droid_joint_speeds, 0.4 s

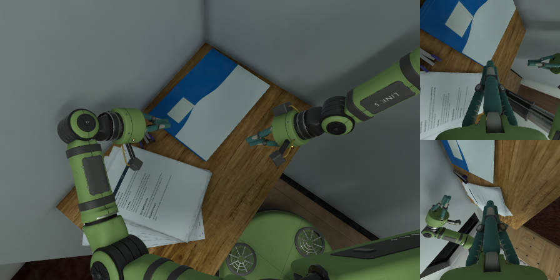R joints 122 -4 -147 114 -34 -16 -116, 414 111 902, 19 64 -74, -15 -73 -67, 2. L joints 29 51 -9 79 94 -93 23, 504 328 915, 19 -68 -71, 24 -67 71, 2. Torso joints 715. Camera 190 265 1589, 34 -6 -94, -22 -98 -1

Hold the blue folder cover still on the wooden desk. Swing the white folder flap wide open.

[-0.48, -0.04, 0.02, -0.22, 0.14, -0.32, -0.30, 1.00, 0.26, -0.16, -0.38, -0.17, -0.46, 0.06, -0.54, 1.00, 0.001]
